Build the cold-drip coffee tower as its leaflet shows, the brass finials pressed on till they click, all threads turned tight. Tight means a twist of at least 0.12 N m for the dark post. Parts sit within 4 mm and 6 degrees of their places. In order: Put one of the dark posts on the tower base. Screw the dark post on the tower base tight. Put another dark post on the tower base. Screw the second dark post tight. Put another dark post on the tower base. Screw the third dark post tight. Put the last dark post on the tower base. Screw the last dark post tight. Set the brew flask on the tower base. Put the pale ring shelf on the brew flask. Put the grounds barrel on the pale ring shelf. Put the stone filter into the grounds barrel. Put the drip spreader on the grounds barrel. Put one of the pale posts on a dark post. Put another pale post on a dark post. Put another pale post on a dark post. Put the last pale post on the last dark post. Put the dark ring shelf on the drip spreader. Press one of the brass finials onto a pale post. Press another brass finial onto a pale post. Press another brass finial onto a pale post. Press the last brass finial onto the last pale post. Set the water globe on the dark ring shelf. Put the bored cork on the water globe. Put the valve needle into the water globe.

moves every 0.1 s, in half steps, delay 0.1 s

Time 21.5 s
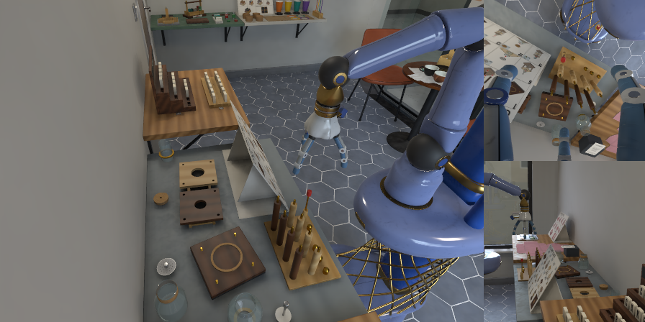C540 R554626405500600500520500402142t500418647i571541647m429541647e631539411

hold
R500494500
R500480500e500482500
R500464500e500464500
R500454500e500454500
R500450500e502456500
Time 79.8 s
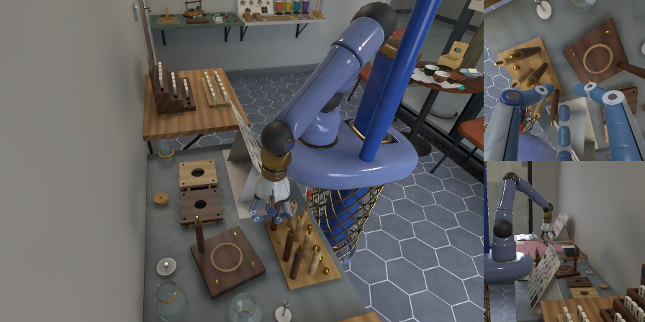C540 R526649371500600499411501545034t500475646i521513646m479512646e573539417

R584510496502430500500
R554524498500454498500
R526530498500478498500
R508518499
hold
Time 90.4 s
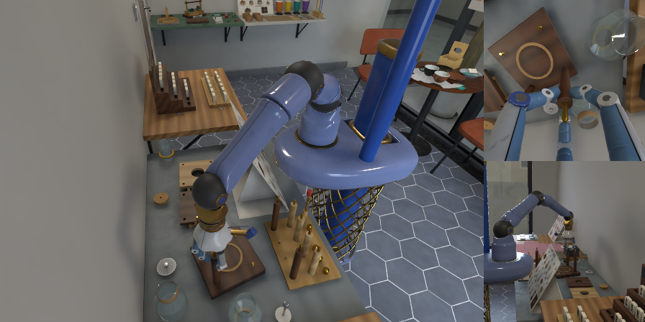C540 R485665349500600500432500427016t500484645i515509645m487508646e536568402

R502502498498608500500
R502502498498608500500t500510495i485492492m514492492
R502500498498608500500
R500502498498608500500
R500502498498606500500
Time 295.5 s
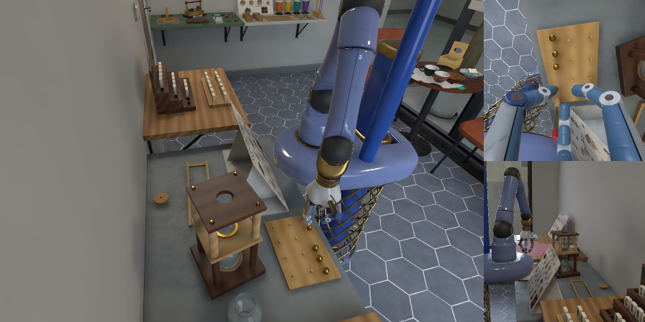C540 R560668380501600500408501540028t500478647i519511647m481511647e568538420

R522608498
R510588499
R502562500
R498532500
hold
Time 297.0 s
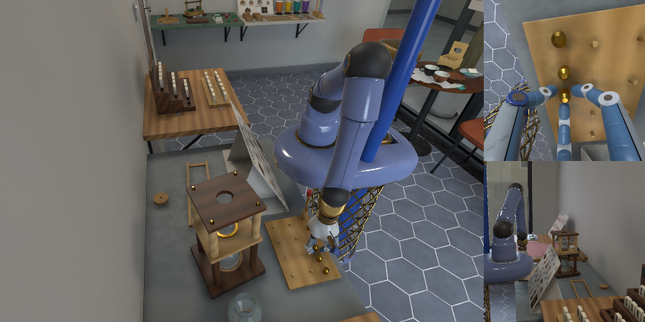C540 R563698379500600501408499540022t500482647i516509647m483510647e568557400

Rt500505500i495497500m505498500
Rt500505500i495497500m505498500
Rt500501499i498499499m502499499
Rt500504497i493496495m507496496
Rt500509495i487493492m512493493
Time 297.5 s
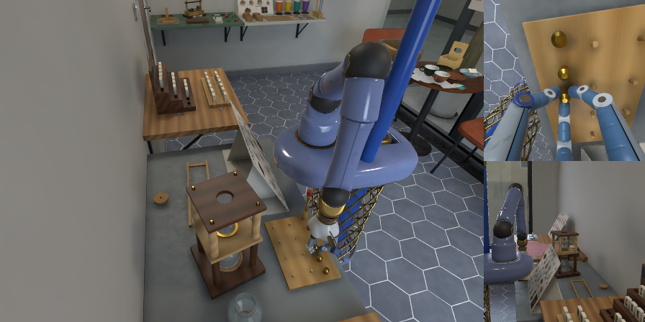C540 R563698379500600501408499540015t500485647i513508648m486508647e568557400

Rt500511495i485491491m515492492
R500496500t500511495i486492492
R500476500
R496452500
R482426499m513492492
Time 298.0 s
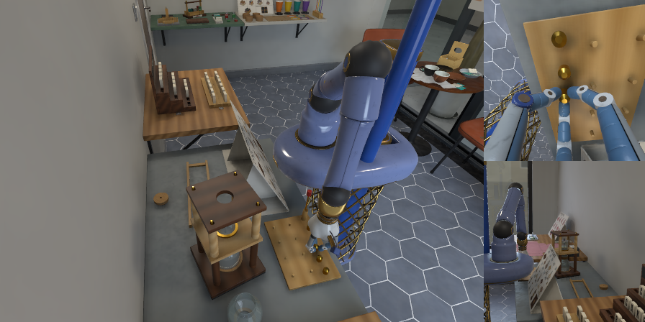C540 R563694379500600500408499540012t500487646i512507646m487507647e568553403

R466408499500502500500
R450398500
R442396500
R436394499
R436394499
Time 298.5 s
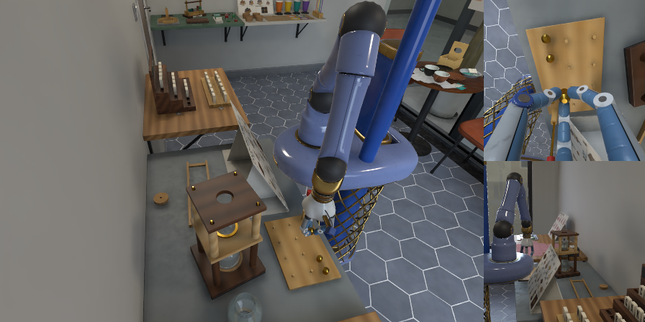C540 R552669379500600500409500541012t500486646i512506646m487507646e565537423

R436394501
R432396501
R426400504
R422404508
R419408512
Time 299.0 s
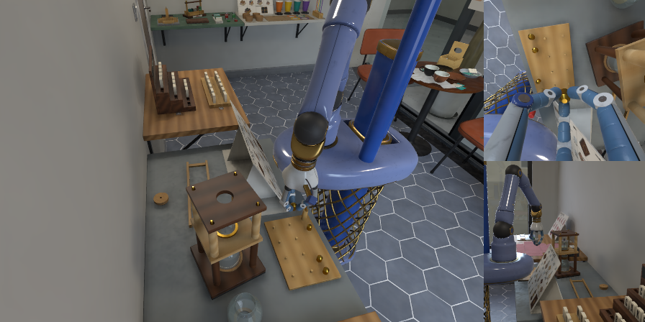C540 R534642380500600500409500541012t500486646i512506646m487507646e563529439

R415412515
R405422511i485494492
R396432504502500502500
R389446495
R385460487
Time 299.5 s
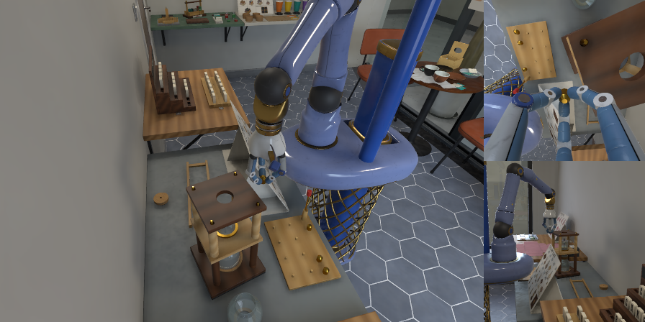C540 R510621382500600500409500541012t500487646i512507646m487507646e557530440

R382472481
R380482477
R382486473
R392494474
R425512484
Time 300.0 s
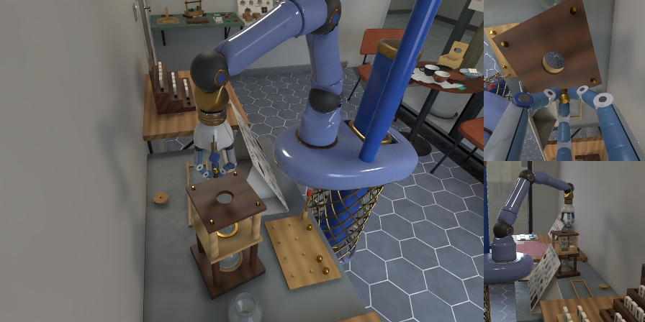C540 R479615376500600501409500541012t500487646i512507646m487507646e539542427

R457530491
R484524495
Ri486492492m514492492
R500500500
hold
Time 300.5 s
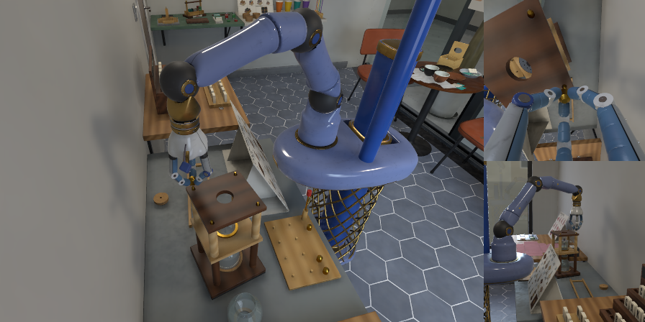C540 R471619375500600500409499541012t500487646i512507646m487507646e535546424

hold
R498504500
R498508500
R498510500
R500510500
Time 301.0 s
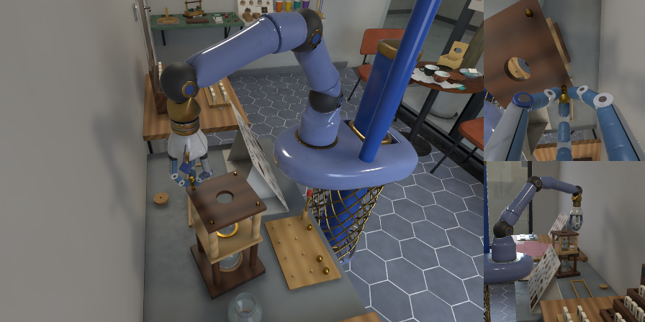C540 R471620375499600500409499541012t500487646i512507646m487507646e535546424

R500512500
R500512500
R500510500
R500510500
R500512500
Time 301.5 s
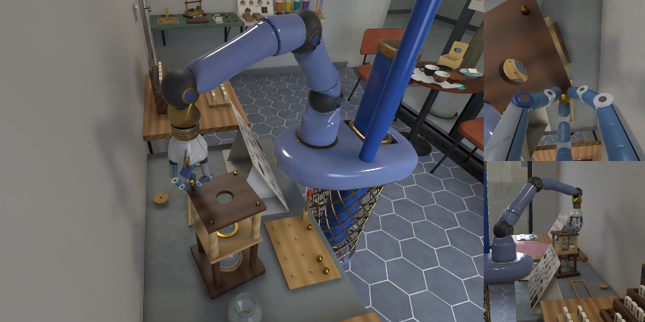C540 R471623374499600500409499541012t500487646i512507646m487507646e534547423

R500512500
R500512500
R500516500
R500518500
R500518500
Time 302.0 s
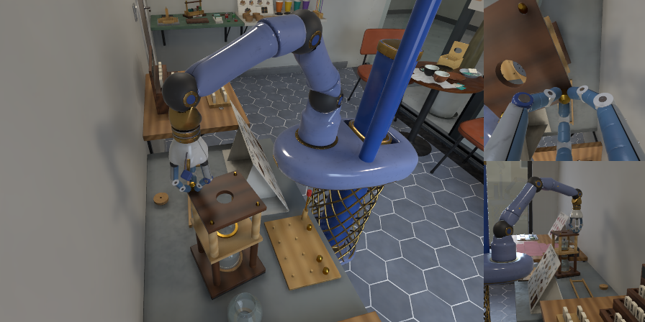C540 R471625374499600500409499541012t500487646i512507646m487507646e534547423

hold
R498500498500500500500
R498500500
hold
hold
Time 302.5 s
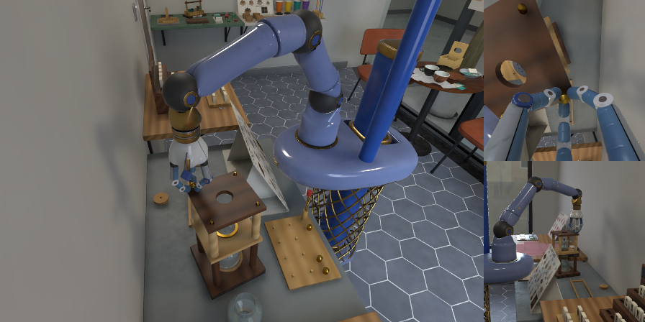C540 R471624374499600500409499541012t500487646i512507646m487507646e534546424

hold
hold
R500500500500498500500t500508496i488493494m512494494
R500498500t500504499i495497498m505497498
Rt500499500i501500500m499500500
R500494500t500499500
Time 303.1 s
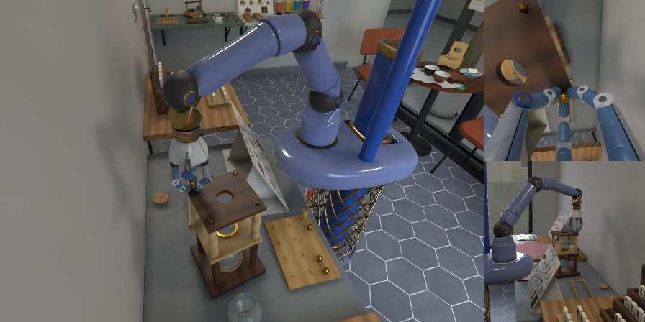C540 R471624374499600500408499540014t500486647i513507647m486507647e534546424

R500476500t500498499i501501499m499501499
R504458502500502500500t500498499i502501499m499501499
R529452512t500495500i504503500m496503500
R558458522t500495501i505503501
R591476533t500496501
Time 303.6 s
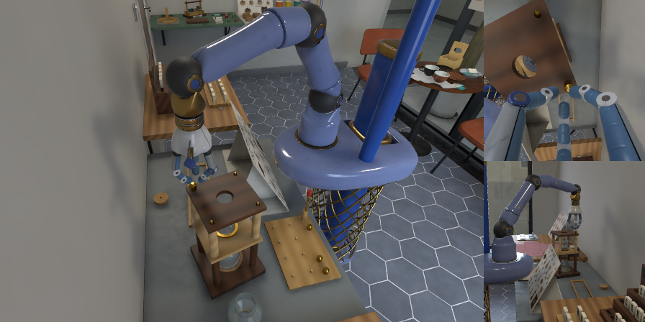C540 R477615377499600500409499541023t500481646i516509646m482510646e540541428

R611498538t500497500
R619514537i502501500
R621526529t500499500
R618542517
R615554505500500496500
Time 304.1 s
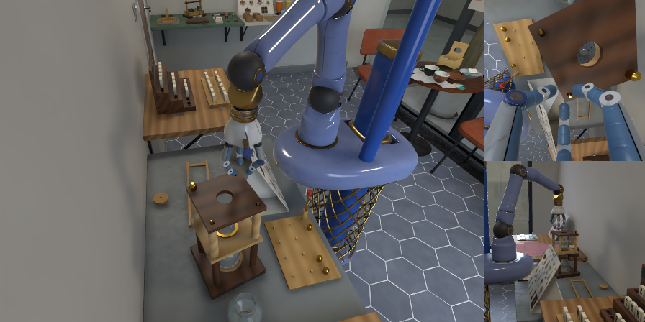C540 R507620384498600499409498541028t500478647i519511647m481511646e558529443

R608564494
R601572486
R595580481
R590586477
R584590475
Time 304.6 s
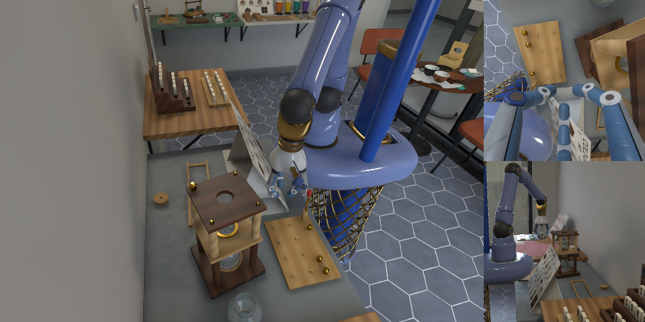C540 R534640381499600500409499541028t500478647i519511647m481511646e562529440

R580592474
R578594472
R576596470
R574598470
R572600472498500498500
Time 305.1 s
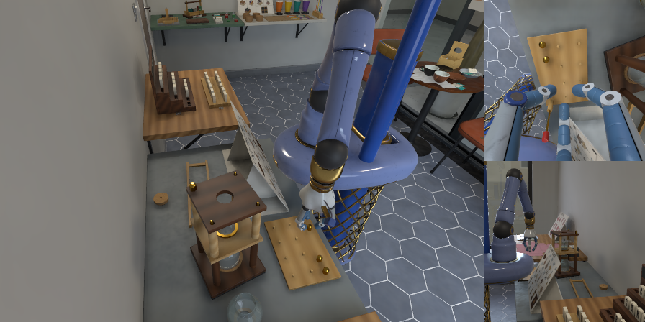C540 R555666373499600501409499541028t500478647i519511647m481511646e566538420

R558604477
R543604483
R523588490
R510564495
R502534498
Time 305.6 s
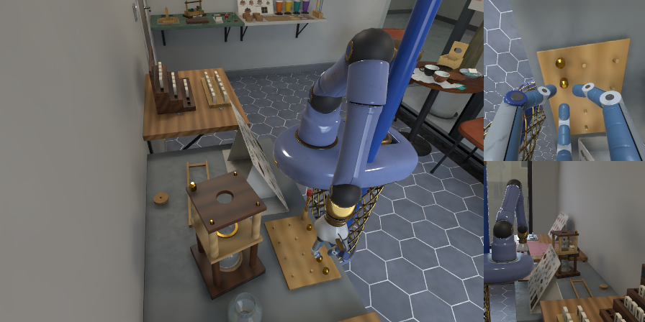C540 R565690369500600500409500541028t500478647i519511647m481511646e569553403

hold
R498500500
hold
R498502500
R498514500
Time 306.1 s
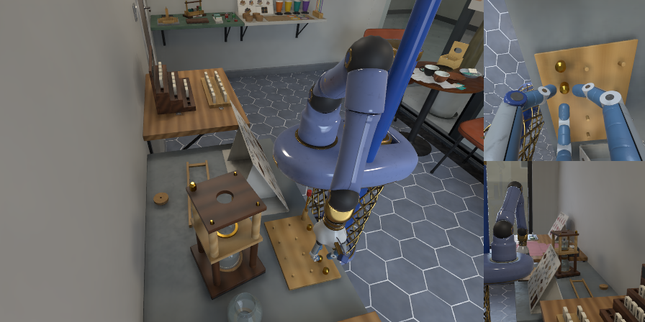C540 R565691369500600500409500541028t500478647i519511647m481511646e569554402

R498526502
R500530502
R500526502t500503500i497498500m502499500
R500516500500500500500t500505500i495497500m504498500
Rt500505500
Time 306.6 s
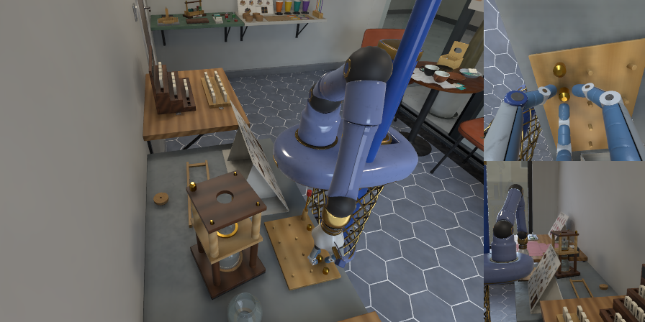C540 R564698370500600500409500541024t500480647i517510647m482510646e568559398

Rt500505500i495497500m504498500
Rt500505500i495497500m504498500
Rt500505500i495497500m504498500
Rt500501500i499500500m502499500
Rt500504497i494497496m505497497
Rt500508495i489494493m510494494
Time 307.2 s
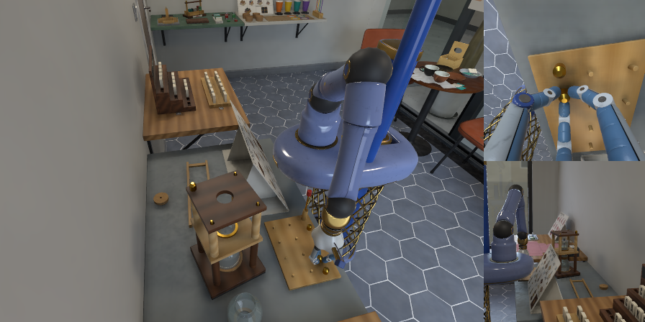C540 R565698370500600500409500541015t500485647i513508648m486508647e568559398

Rt500512494i485491491m514492492
R500494500t500511495i487492492
R500474500
R496452498
R477428490t500510495
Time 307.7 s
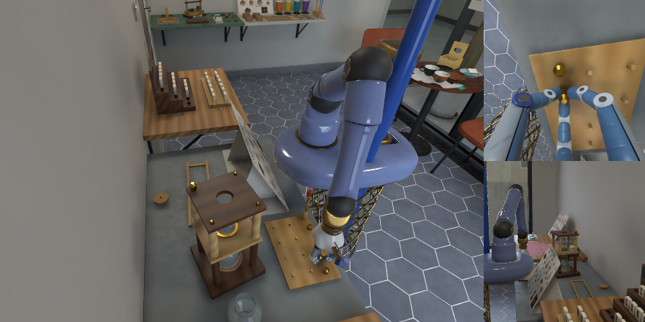C540 R564694370500600500409500541012t500486646i512507646m487507646e569555401

R456412481
R442404474
R436402473
R434400471
R433400469
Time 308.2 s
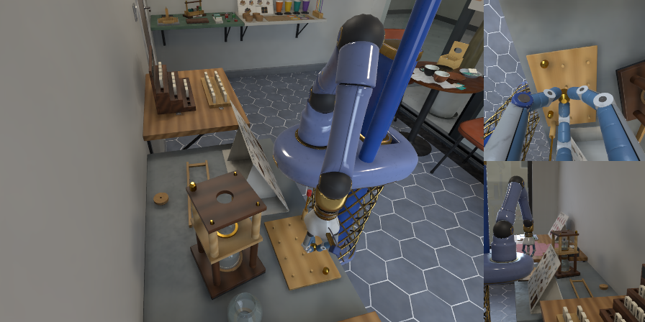C540 R551670364500600499409500541012t500486646i512507646m487507646e563543414

R433400469
R433400469
R433398469
R433400469
R430402471
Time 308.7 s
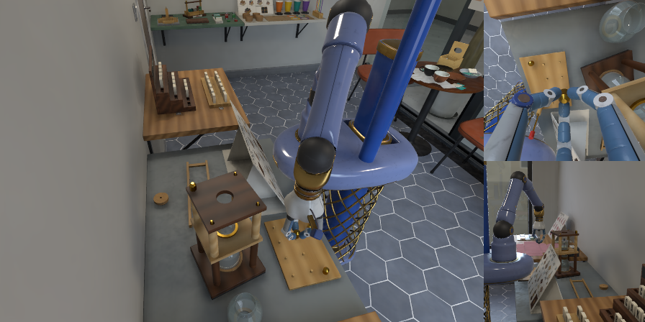C540 R534643356500600499409501541012t500486646i512507646m487507646e558539421

R426406472
R414416475
R404428477
R390444484
R385458489
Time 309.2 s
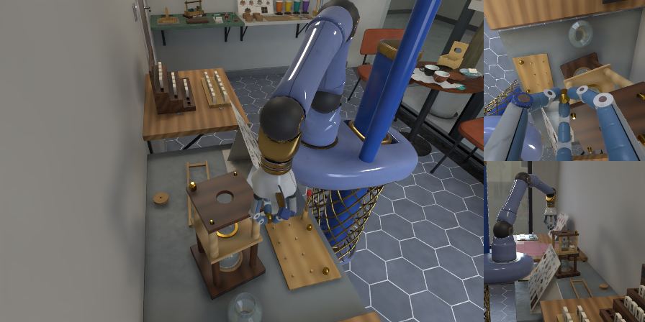C540 R512621350500600500409501541012t500486646i512507646m487507646e549543419

R383470493502500502500
R391482494
R421508496
R456530497
R482526497
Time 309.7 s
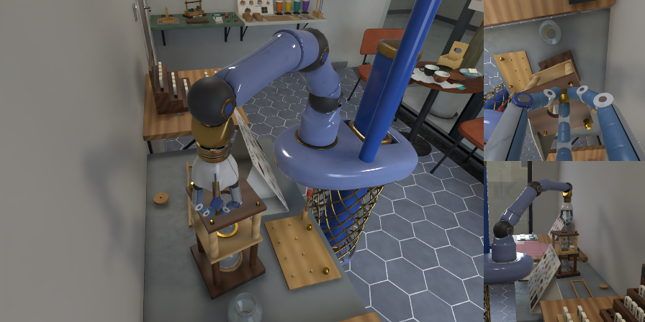C540 R486617348500600501409500541012t500486646i512507646m487507646e535556412

hold
hold
hold
R500502500
R500506500
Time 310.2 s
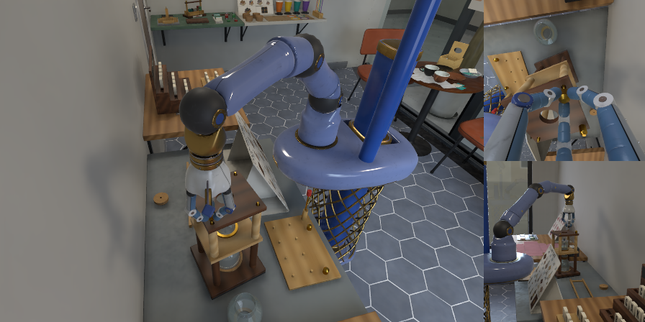C540 R485619348500600500409500541012t500486646i512507646m487507646e535556412

R500510500
R500512500
R500512500
R500510500i488492493m514493491
R500510500
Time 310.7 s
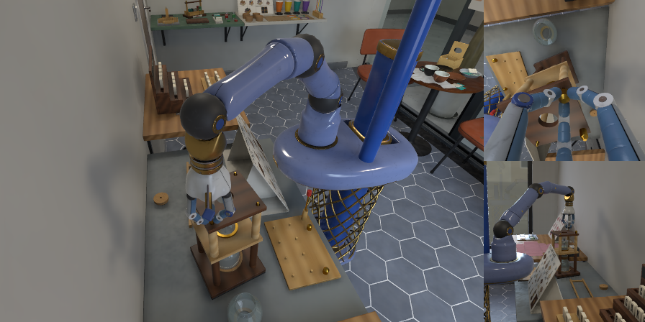C540 R485622348500600500409500541012t500486646i512507646m487507646e535557412

R500510500
R500510500
R500512500
R500512502
R500516500m513492493
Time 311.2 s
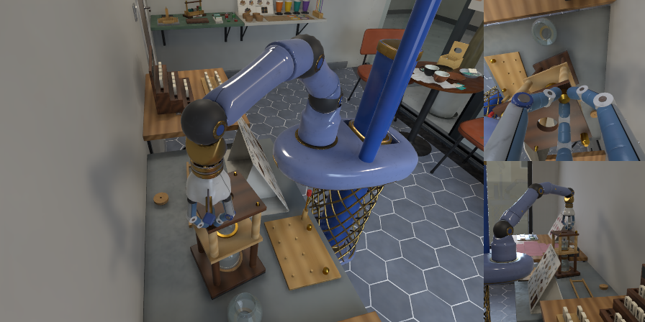C540 R485624348500600500409500541012t500487646i512506646m487508645e535556412

R500520500
R500520500
Ri487493493m512493494
R498500498
hold
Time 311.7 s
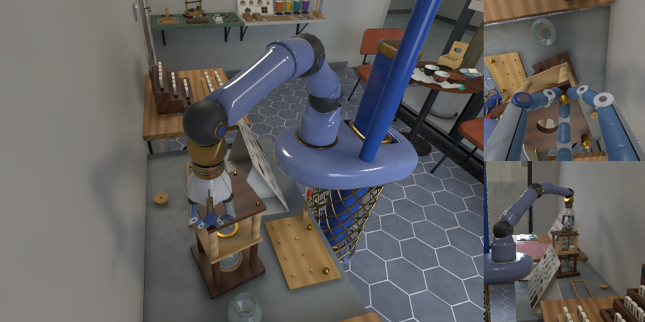C540 R485625348499600500409500541012t500487646i511506646m487508645e535557411

hold
hold
R500504500
hold
R500502500t500505498i493496497m507496497
R498500500500498500500t500499500i499500500m501500500
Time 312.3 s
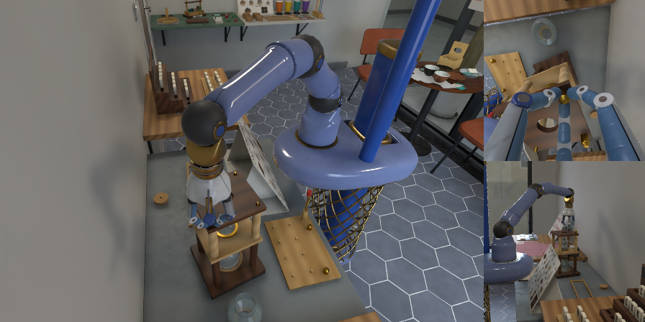C540 R485624348500600500409500541012t500487646i511507646m486508646e535557411

Ri501500500m499500500
R498500500t500498500i501501500m499501500
R500488500t500498500i502501500m498501500
R500468500500502500500t500498500i502501500m498502500
R518460499t500495500i505503500m496503500
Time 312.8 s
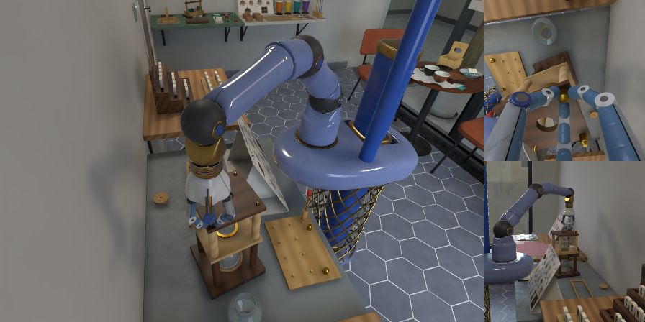C540 R484623348500600500408500540018t500484646i513508646m484509646e535557412

R548470498i505503500m497502500
R580492496
R604516494t500498500
R614536493500500498500
R614550495
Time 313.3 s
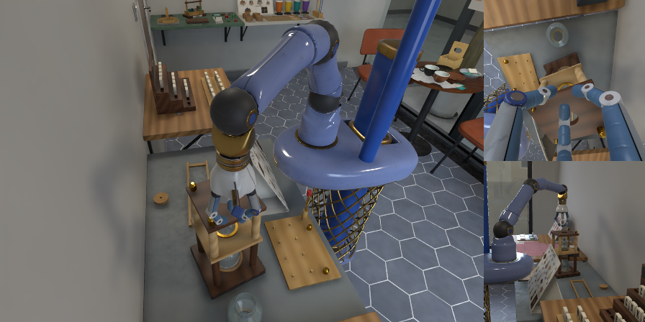C540 R503621347500600500409499541027t500479646i518511646m481511646e547546415

R606562498
R596574501
R587586503
R577594506
R573596508
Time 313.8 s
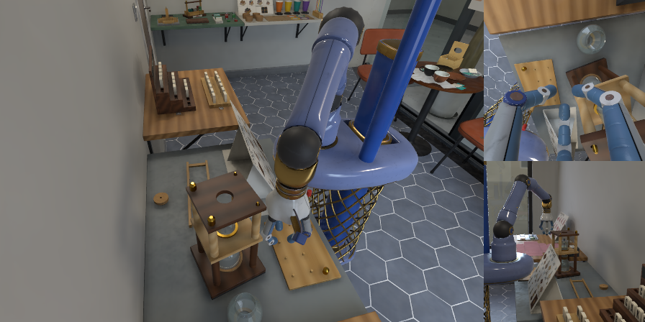C540 R529640346500600501409500541028t500478646i519511646m481511646e557544414

R575596514
R582590522
R587584529498500498500
R587578535
R587574539
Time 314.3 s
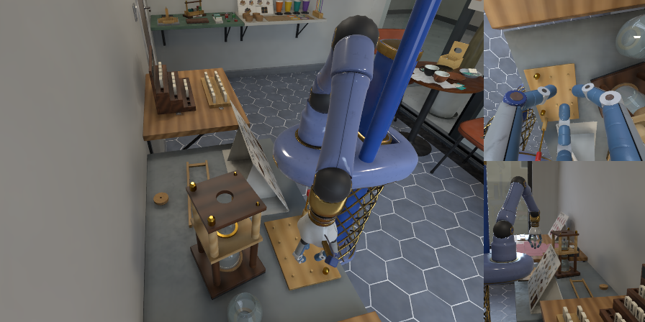C540 R550665352501600500409500541028t500478646i519511646m481511646e564547409

R581578536
R564590527
R542590519
R519572509
R506544504
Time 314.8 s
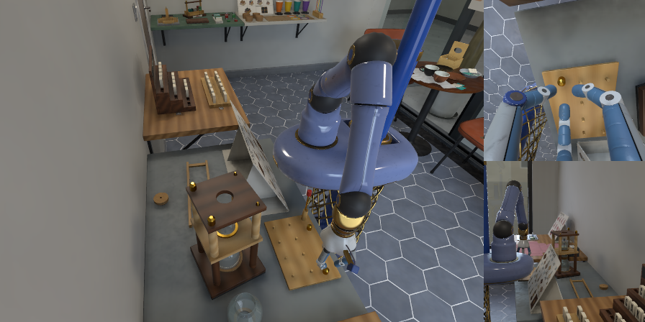C540 R567687359501600501409500541028t500478646i519511646m481511646e571556400

R500518502
hold
hold
R500500500
R500508500
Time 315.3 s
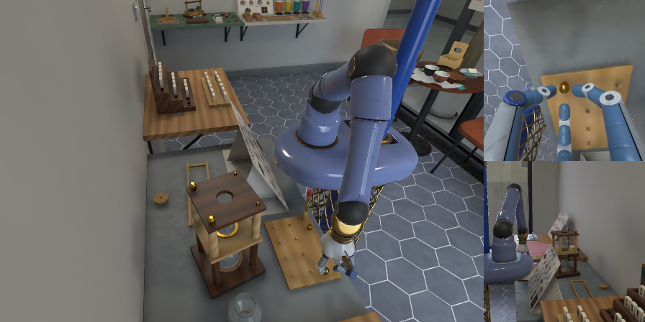C540 R567691359501600500409501541028t500478646i519511646m481511646e571558399

R500522502
R500530502500498502500
R500530500
R500520500t500504500i496498500m503498500
R500510502
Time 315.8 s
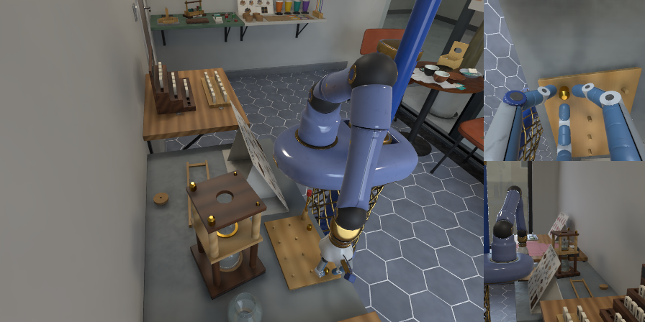C540 R567697359500600500408500540028t500478646i519511646m481511646e571562396

Ri496498500
Rt500504500i496497500m503498500
Rt500504500i496497500m503498500
Ri496497500m503498500
Rt500504500i498499500m504498500
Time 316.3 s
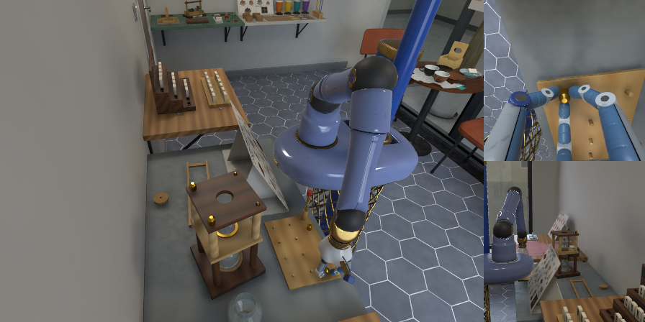C540 R567698359500600500408500540016t500485646i513508647m485508646e571563396

Rt500501500m501500500
Rt500504498i493496496m505497497
Rt500508496i488493493m510494494
R500486500t500507496i489494494m509495495
R500462500i490494495
R490434505i491494495
